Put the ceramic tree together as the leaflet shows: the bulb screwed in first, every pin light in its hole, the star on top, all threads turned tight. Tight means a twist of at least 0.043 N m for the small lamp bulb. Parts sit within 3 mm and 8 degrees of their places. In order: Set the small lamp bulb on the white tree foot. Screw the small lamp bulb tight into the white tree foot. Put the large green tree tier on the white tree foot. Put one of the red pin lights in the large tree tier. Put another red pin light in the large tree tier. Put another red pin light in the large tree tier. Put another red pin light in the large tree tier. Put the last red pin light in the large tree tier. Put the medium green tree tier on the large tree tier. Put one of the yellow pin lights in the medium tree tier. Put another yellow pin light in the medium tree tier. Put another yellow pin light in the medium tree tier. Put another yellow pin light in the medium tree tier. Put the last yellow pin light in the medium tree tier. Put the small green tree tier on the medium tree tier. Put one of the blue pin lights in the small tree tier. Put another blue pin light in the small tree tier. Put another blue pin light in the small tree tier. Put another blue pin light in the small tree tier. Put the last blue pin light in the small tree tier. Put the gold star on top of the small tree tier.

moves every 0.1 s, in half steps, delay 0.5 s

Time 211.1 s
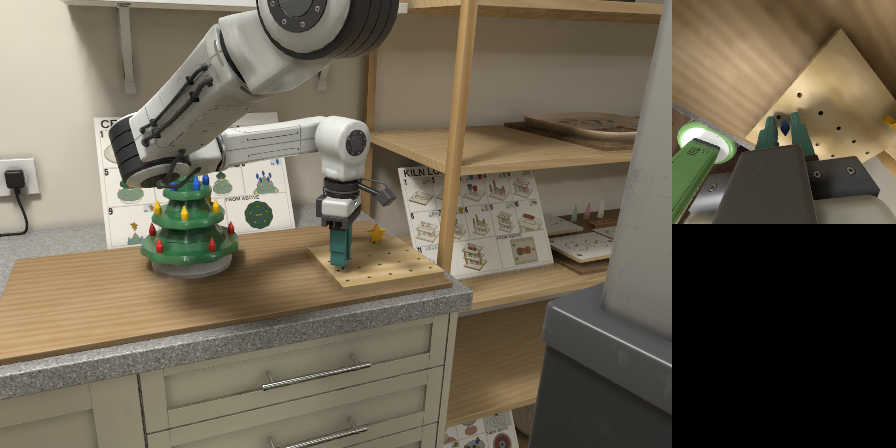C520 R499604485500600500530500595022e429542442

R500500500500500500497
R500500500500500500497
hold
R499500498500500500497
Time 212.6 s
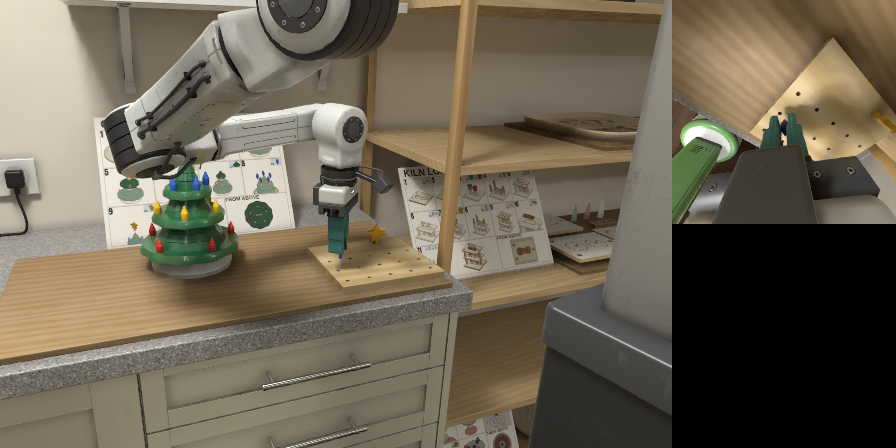C520 R497597486500600500530500595012e426538442

R418440531500496500500e473456481
R415440530e475458480
R414442528500496500500e478458484
R414444528e481458485
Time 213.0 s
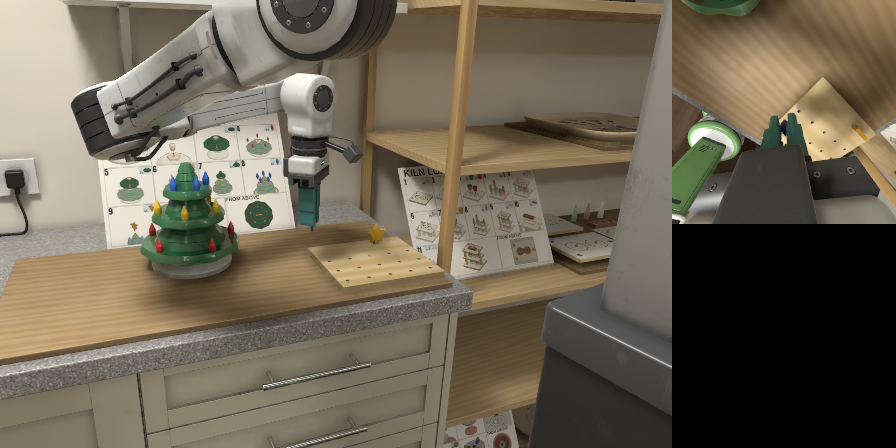C520 R484586490500600501528499596012e418530437

R412448527501496502500e483462484
R409450523501496502500e482460481
R405454516500496500500
R401460511500496500500
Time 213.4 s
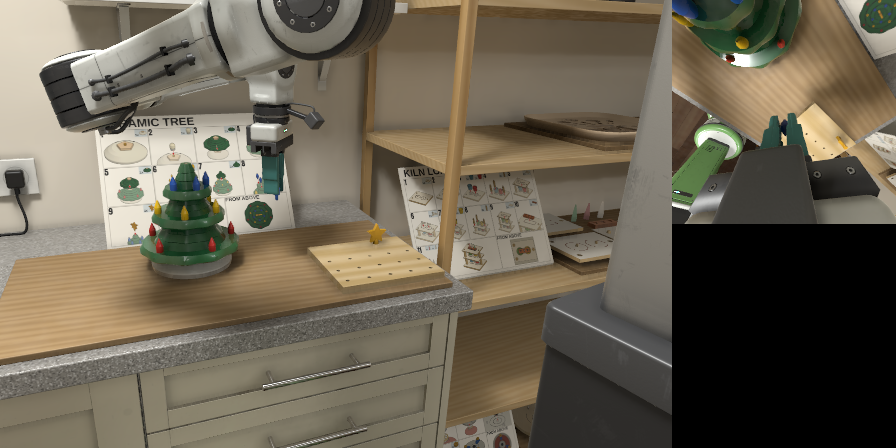C520 R467573496500600500525500597012e412520433

R402474502
R407488490501496502500
R419506483e487494464
R437524477500498500500e490504466
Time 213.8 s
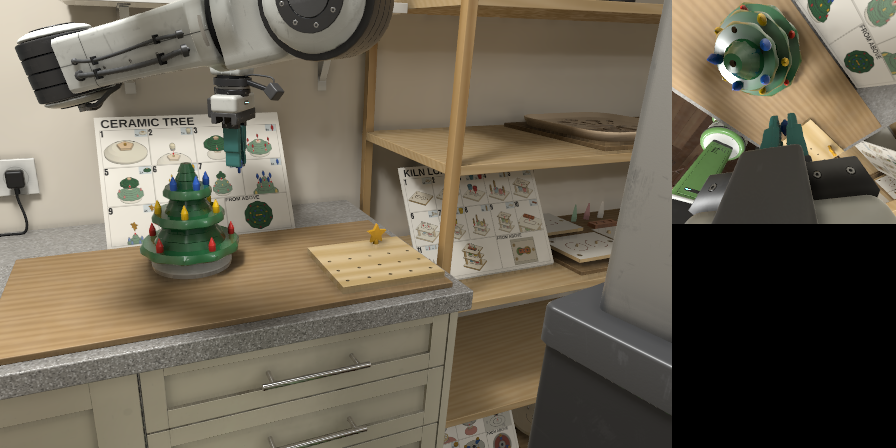C520 R446560503500600500522500597012e408512430

R459534481500498500500
R478536488
R489530493
R499520496
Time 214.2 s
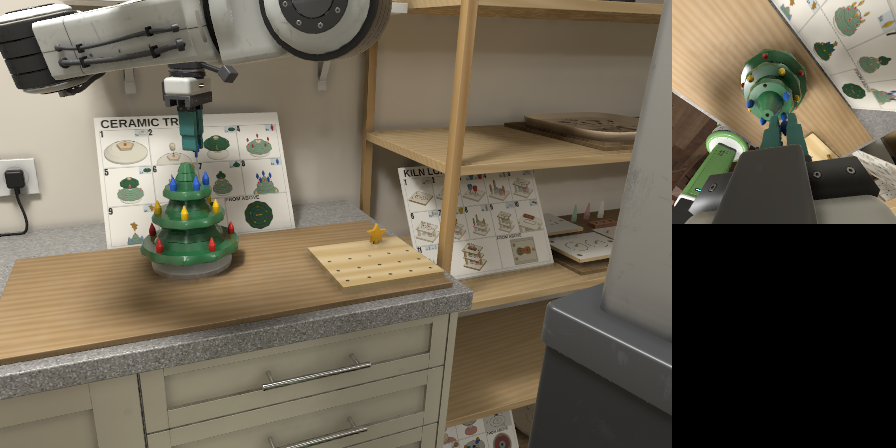C520 R425555503500600500520500598012e405508424

R502510499
hold
R500500500
hold
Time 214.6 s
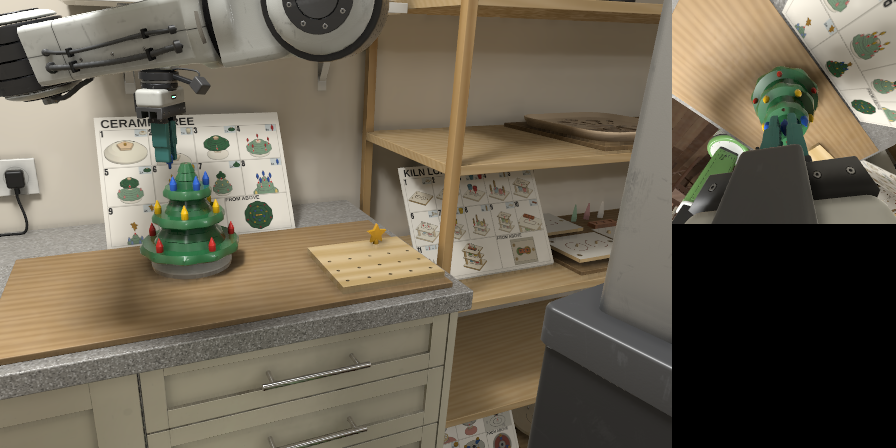C520 R415561499500600500519500598012e404510418

hold
hold
hold
hold
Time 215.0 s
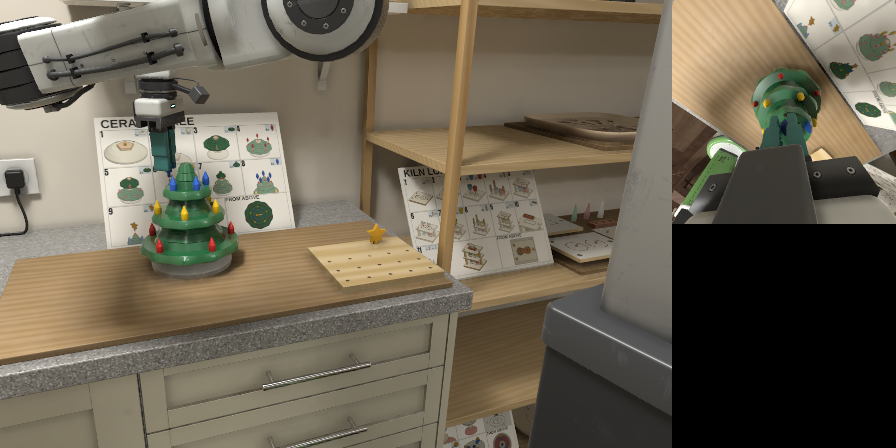C520 R415564499500600500519500598012e404512417

R502498499
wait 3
R500510500
R498520501500498500500
R500524500
R500520500
R500518500
R500516500
R502510499
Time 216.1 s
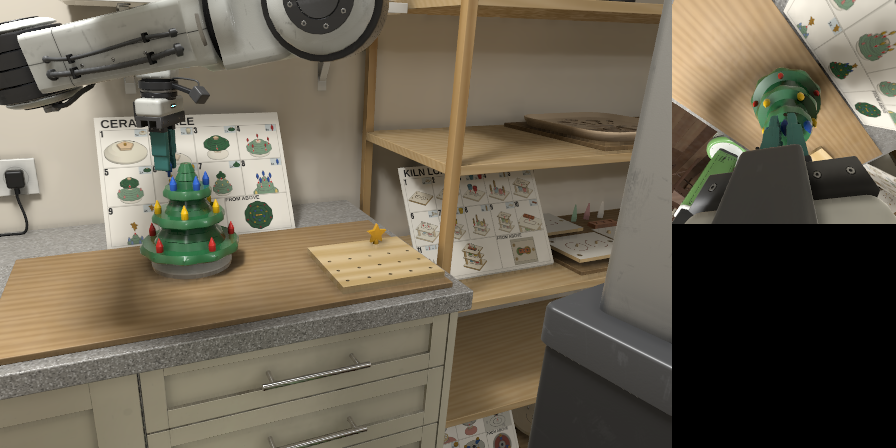C520 R415564499500600500518500598012e404512417

hold
hold
R500500500500500500510
hold
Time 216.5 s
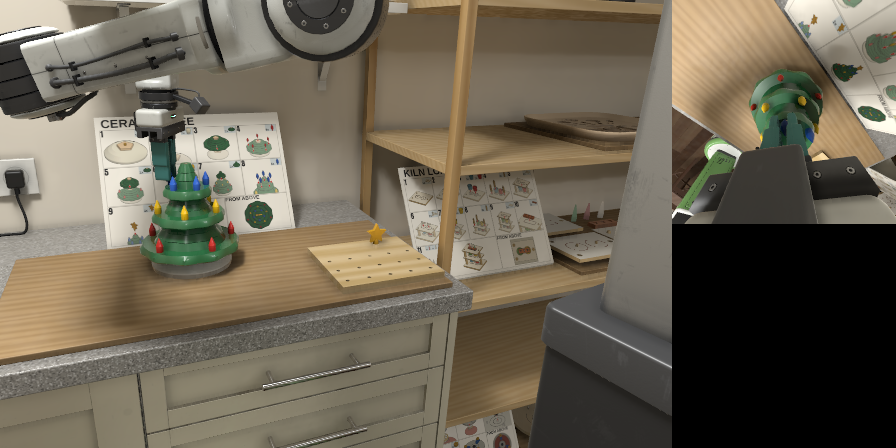C520 R415569499500600500518500598012e404515417

hold
hold
hold
hold
hold
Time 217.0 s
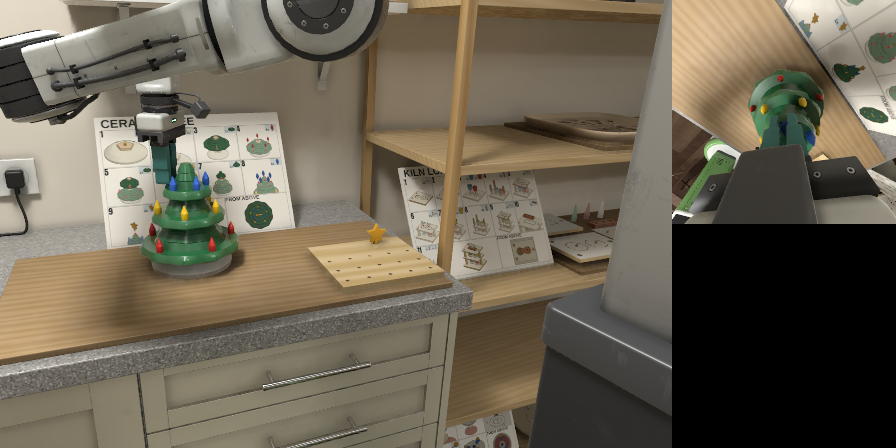C520 R415570499500600500518500598012e405516417

hold
R500478500
R502456499500504500500e494472502
R507444502500516500500e494462506
R516446506500528500504
R530458510500536500500
